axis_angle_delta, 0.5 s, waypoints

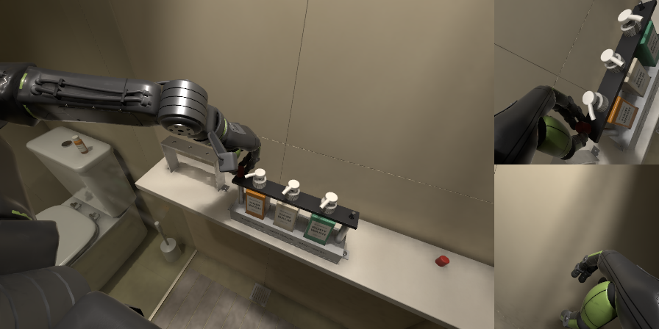R 436 -165 691, 26 5 -96, 95 16 26, 52, tips 15 13 124, 24 81 126, 6 80 125, -10 40 66, -21 39 59. L 421 204 177, 9 16 -98, -85 53 0, 11, tips 16 -33 124, 24 -61 125, 6 -57 125, -10 -43 56, -22 -42 51. Base. Head 25 44. Camera 97 36 536, 66 30 -69, 42 -91 0

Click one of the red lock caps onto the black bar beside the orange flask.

right gripper: 5.2; thumb: 0.0 0.0 0.0; middle: 0.0 0.0 0.0; little: -0.1 0.0 0.0
left position: 0.0 0.1 -1.3; gripper: 0.0; thumb: 0.1 -1.3 -0.4; index: -0.2 0.8 -0.3; middle: 0.0 0.4 -0.2; ring: 0.0 0.0 0.0; little: 0.1 0.1 0.1
base: 0.0 0.0 0.0
head: -0.1 0.0
